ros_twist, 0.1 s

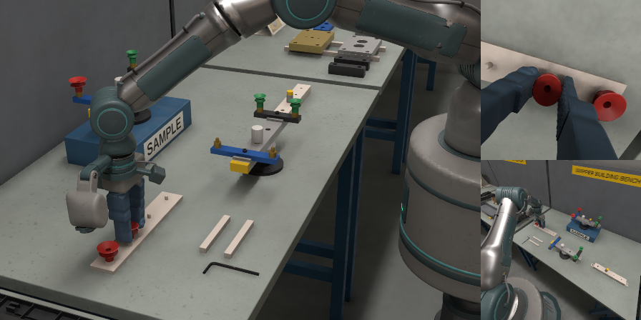R 638 369 28, 0 0 -100, 1 100 0, 29. Base. Camera 52 1275 744, 32 -82 -47, -93 -35 -1

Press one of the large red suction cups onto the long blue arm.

twist: {linear: {x: 0.001, y: -0.005, z: 0.060}, angular: {x: -0.07, y: 0.06, z: 0.00}}
gripper: {position: 0.019}
cmd_vel: {linear: {x: 0.000, y: 0.000}, angular: {z: 0.00}}
